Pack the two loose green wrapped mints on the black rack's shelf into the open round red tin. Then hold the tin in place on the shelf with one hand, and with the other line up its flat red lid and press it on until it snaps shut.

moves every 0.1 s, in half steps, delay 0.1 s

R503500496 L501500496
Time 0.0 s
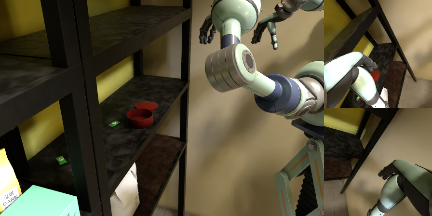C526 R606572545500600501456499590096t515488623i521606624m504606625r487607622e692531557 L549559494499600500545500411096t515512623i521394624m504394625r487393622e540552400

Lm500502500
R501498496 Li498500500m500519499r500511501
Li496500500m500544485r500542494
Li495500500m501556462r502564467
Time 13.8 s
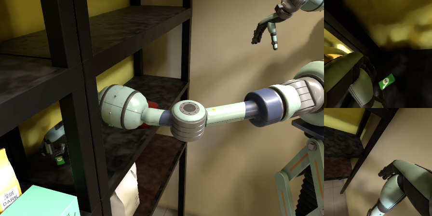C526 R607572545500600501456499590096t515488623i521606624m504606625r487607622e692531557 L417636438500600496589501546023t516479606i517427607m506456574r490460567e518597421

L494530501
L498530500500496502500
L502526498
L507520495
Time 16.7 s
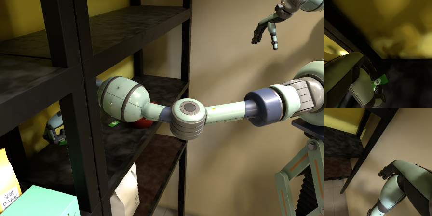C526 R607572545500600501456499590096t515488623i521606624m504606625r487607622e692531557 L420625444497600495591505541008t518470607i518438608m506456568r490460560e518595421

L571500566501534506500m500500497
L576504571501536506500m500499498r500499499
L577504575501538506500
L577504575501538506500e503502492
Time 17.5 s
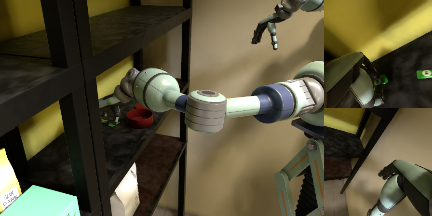C526 R606572545500600501456499590096t515488623i521606624m504606625r487607622e692531557 L450626477484599498598515488008t518470607i518438608m506456564r490458558e528580402

L573502574499538506500
L574502572499536506500
L574502572499536506500
L570502568499536506500
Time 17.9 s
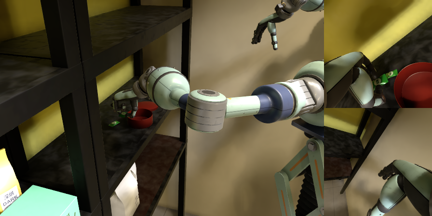C526 R606572545500600501456499590096t515488623i521606624m504606625r487607622e692531557 L465626494479598501591520463008t518470607i518438608m506455564r490458558e527580403

L563502563501532506500
L551500549501526504500
L537500534500518502500
L520500515500510502500
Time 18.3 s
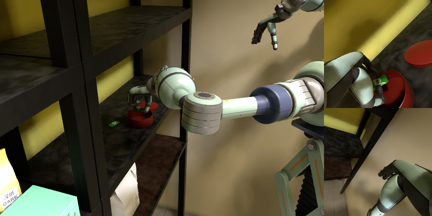C526 R606572545500600501456499590096t515488623i521606624m504606625r487607622e692531557 L475627505477597505581522446008t518470607i518438608m506455564r490458558e525583405

hold
hold
hold
hold
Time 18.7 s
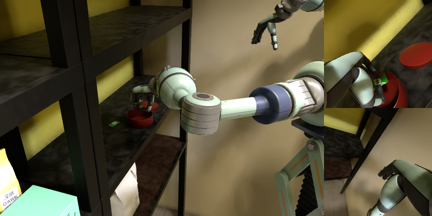C526 R606572545500600501456499590096t515488623i521606624m504606625r487607622e692531557 L476627506476597505580522444008t518470607i518438608m506455564r490458558e525583406

L501498496
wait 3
L493510491
L486524488
L486534486
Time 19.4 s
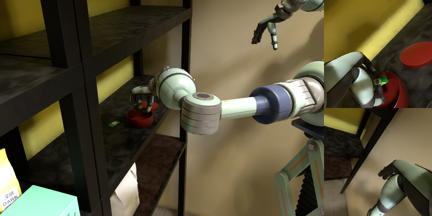C526 R607572545500600501456499590096t515488623i521606624m504606625r487607622e692531557 L475628506476597505580522445008t518470607i518438608m506455564r490458558e525583406

L490536488502500498500
L493530493
L499520496
L503510496
